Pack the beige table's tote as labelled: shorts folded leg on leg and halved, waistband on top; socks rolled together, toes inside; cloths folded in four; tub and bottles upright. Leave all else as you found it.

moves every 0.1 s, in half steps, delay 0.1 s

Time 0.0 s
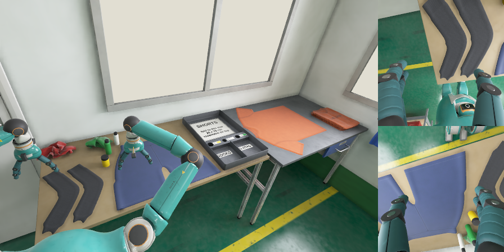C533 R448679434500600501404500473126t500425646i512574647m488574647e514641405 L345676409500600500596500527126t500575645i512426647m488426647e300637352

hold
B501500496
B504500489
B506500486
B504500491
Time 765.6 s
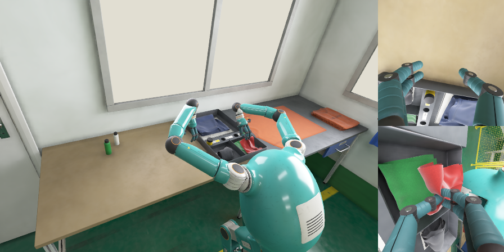C533 R621708543534573441535432436000t500495643i512506644m488506645e673667559 L515693516499600501436499577070t500544646i512457646m488457647e494658448

hold
hold
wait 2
R497502502
R496504505
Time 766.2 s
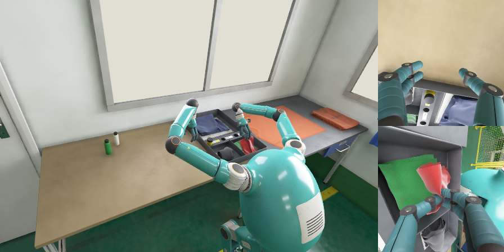C533 R620708543534573441535432436000t500495643i512506644m488506645e673667559 L515693516499600501436499577070t500544646i512457646m488457647e494658448

R496506508
R496506508
R496506508501500502500
R494506509
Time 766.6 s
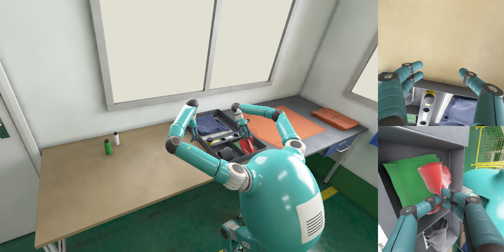C533 R619710545534573441535432436000t500495643i512506644m488506645e672668559 L515693516499600501436499577070t500544646i512457646m488457647e494658448

R494506509
R495508506
R495508506e493496500
R496506508501500502500e494492499
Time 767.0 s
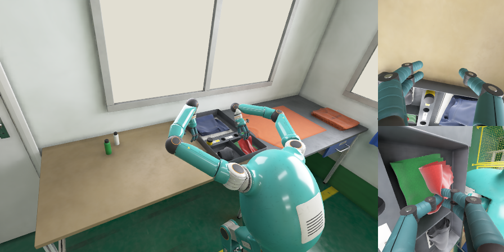C533 R618711547534574441535432435000t500495643i512506644m488506645e670668559 L515693516499600501436499577070t500544646i512457646m488457647e494658448

R496504508e496494501
R496506508503500500500e496496498
R495508506503500500500e496496498
R495506506504500502500e499494498
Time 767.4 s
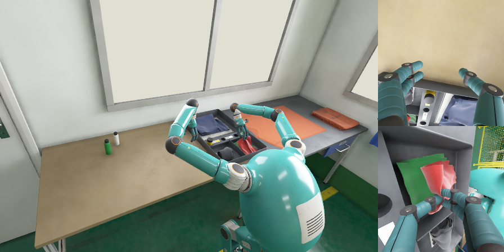C533 R617713548533575443536434434000t500495643i512506644m488506645e669667559 L515693516499600501436499577070t500544646i512457646m488457647e494658448

R496506508e499494498
R496506508504500502500e497496500
R496508508504500502500e502498499
R498508507504500502500
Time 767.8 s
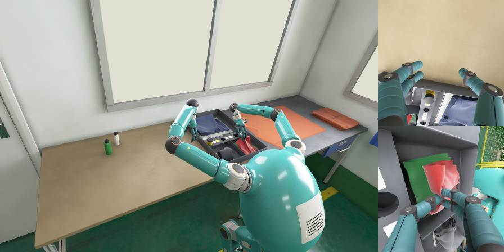C533 R616714550532577445537436432000t500495643i512506644m488506645e669666559 L515693516499600501436499577070t500544646i512457646m488457647e494658448

R496508505505500504500
R496508505506500505500
R498508507508500504500
R496508505509500506500
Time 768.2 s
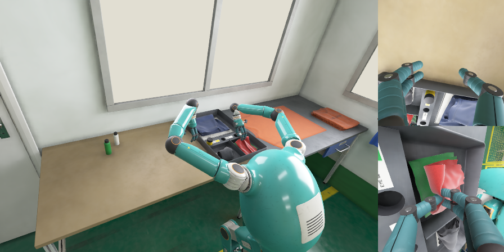C533 R616716551530580448539440430000t500495643i512506644m488506645e669666559 L515693516499600501436499577070t500544646i512457646m488457647e494658448

R496506505511502509500
R498506504513502508500
R498508504513500508500
R498506501509500506500
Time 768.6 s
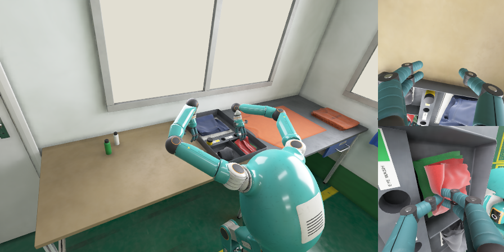C533 R615718553524587456542450424000t500495643i512506644m488506645e673665559 L515693516499600501436499577070t500544646i512457646m488457647e494658448

R500504500507500502500
R500502500504500502500
hold
hold
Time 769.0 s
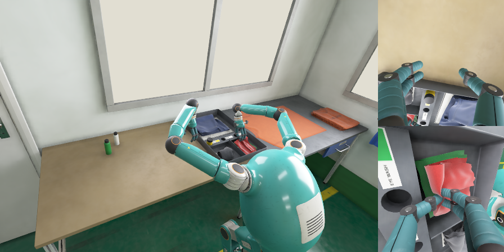C533 R615719553523588459542453423000t500495643i512506644m488506645e674665559 L515693516499600501436499577070t500544646i512457646m488457647e494658448

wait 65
R498498501
R498498504
R498496507503500500500
R496494508504500502500
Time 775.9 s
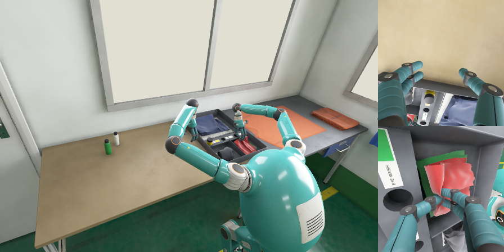C533 R614718554523589460542454422000t500495643i512506644m488506645e673665559 L515693516499600501436499577070t500544646i512457646m488457647e494658448

R495492506504500502500
R496494508504500502500
R496496508504500502500
R494496509505500504500
